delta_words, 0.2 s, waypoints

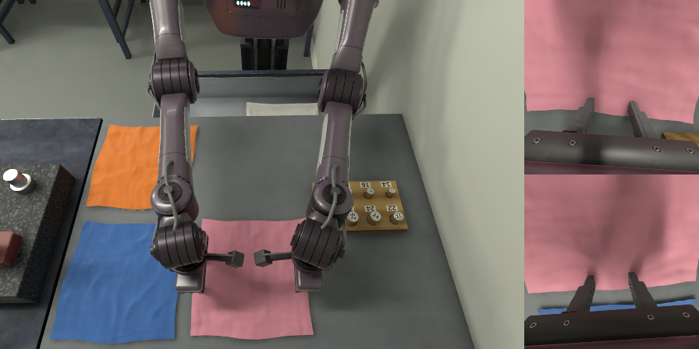R -129 712 153, 0 100 0, 0 0 -100, 49. L 90 710 155, 0 100 0, 0 0 100, 50. Base. Camera 1626, 1 87 49, 100 -1 0

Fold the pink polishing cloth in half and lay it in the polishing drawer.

R down 4 tipaway 0 open 1 L down 2 B500500500
